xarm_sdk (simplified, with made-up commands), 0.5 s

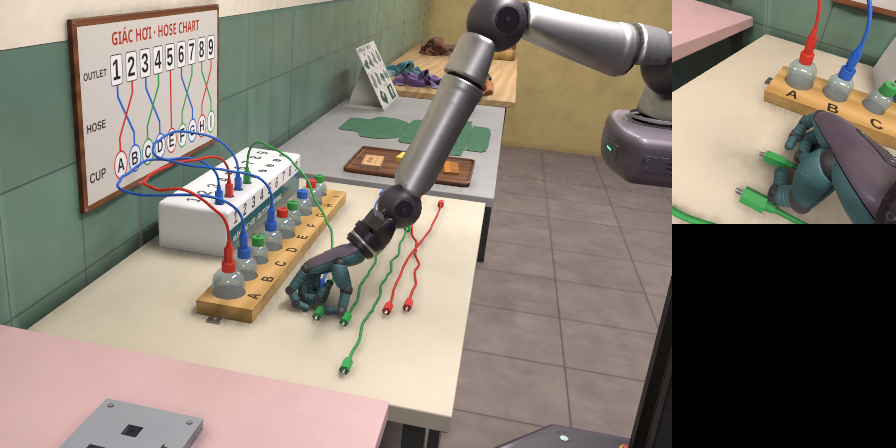R 612 350 -4, -1 44 -90, 100 3 0, 14, tips 17 26 106, 17 67 107, 7 43 74, -10 40 66, -21 39 59. Base. Camera 369 1385 566, 19 -92 -35, -97 -23 6
arm.set_servo_cartesian([611.6, 349.8, -3.9, 179.9, -26.3, 91.7])
arm.set_gripper_position(127)
arm.move_thumb(17.3, 26.1, 105.8)
arm.move_index(17.2, 67.5, 107.4)
arm.move_middle(6.6, 43.3, 73.8)
arm.move_ring(-9.7, 40.2, 66.1)
arm.move_little(-21.3, 39.2, 59.4)
base.move(0.0, 0.0, 0.0)

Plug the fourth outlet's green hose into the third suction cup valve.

arm.set_servo_cartesian([609.5, 349.9, -10.0, 180.3, -27.0, 91.5])
arm.set_gripper_position(51)
arm.move_thumb(17.1, 30.9, 106.2)
arm.move_index(17.8, 59.4, 108.0)
arm.move_middle(6.6, 43.3, 73.9)
arm.move_ring(-9.8, 40.2, 65.9)
arm.move_little(-21.7, 39.5, 60.7)
